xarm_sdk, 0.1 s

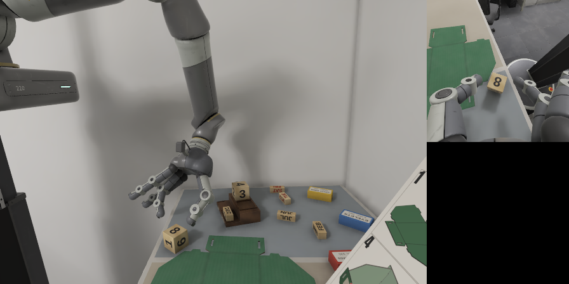R 420 53 87, -26 -67 -70, -94 35 1, 67, tips 0 -46 176, 30 126 156, 0 44 178, -30 124 158. Base. Camera 582 -465 392, -11 96 -24, 99 10 -6
arm.set_servo_cartesian([420.4, 53.4, 86.7, 179.0, -45.9, -109.5])
arm.set_gripper_position(372)
arm.move_thumb(0.0, -46.0, 175.8)
arm.move_index(30.3, 125.6, 156.2)
arm.move_middle(0.0, 43.9, 177.8)
arm.move_ring(-30.3, 123.6, 158.1)
base.move(0.0, 0.0, 0.0)

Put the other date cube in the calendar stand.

arm.set_servo_cartesian([423.5, 52.9, 78.7, 179.8, -45.1, -123.1])
arm.set_gripper_position(374)
arm.move_thumb(0.0, -45.9, 175.8)
arm.move_index(30.3, 124.9, 156.7)
arm.move_middle(0.0, 44.2, 177.8)
arm.move_ring(-30.3, 125.8, 156.5)
base.move(0.1, 0.0, 0.0)
